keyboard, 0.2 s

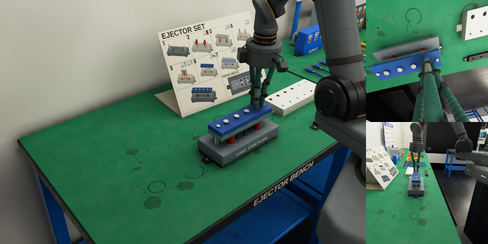R 229 594 985, 1 100 0, 36 0 93, 15. Base. Camera 722, 0 56 83, 100 0 0

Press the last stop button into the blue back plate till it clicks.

> d3 x7
